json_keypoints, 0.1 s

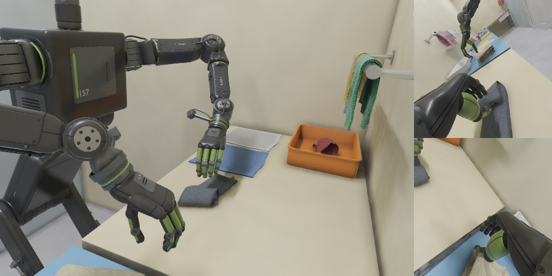R 456 -256 929, 1 0 -100, 89 45 1, 34, tips 15 22 124, 21 71 125, 4 71 126, -12 72 121, -27 73 109. L 398 102 893, 4 -29 -96, -15 94 -29, 23, tips 15 -28 124, 21 -66 125, 4 -66 125, -13 -66 122, -27 -68 110. Base. Camera 712 -644 1293, -36 87 -34, 92 40 5
{"right": {"points": [455.7, -255.9, 1048.7, 432.1, -268.0, 928.6, 480.7, -243.6, 928.9], "thumb": [15.1, 21.9, 124.3], "index": [20.9, 71.2, 125.2], "middle": [3.9, 71.3, 125.6], "ring": [-12.4, 71.8, 121.4], "little": [-27.2, 73.3, 108.7]}, "left": {"points": [393.7, 136.4, 1008.0, 395.1, 121.8, 887.0, 401.4, 81.2, 899.6], "thumb": [15.1, -27.8, 124.3], "index": [21.0, -65.6, 125.5], "middle": [3.8, -65.8, 125.5], "ring": [-12.6, -65.7, 121.8], "little": [-27.2, -68.1, 109.7]}, "base": [0.0, 0.0, 0.000]}

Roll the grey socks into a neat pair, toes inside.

{"right": {"points": [455.5, -256.0, 1048.9, 431.9, -267.9, 928.7, 480.5, -243.5, 929.1], "thumb": [14.9, 22.0, 124.3], "index": [20.9, 70.8, 125.6], "middle": [3.9, 71.4, 125.7], "ring": [-12.4, 72.3, 121.4], "little": [-27.1, 73.5, 108.7]}, "left": {"points": [398.0, 112.5, 1017.0, 396.4, 113.9, 895.1, 405.3, 72.2, 902.2], "thumb": [15.2, -27.5, 124.2], "index": [21.1, -65.9, 125.3], "middle": [3.8, -65.3, 125.3], "ring": [-12.6, -66.0, 122.0], "little": [-27.1, -68.3, 109.7]}, "base": [0.0, 0.1, 0.000]}
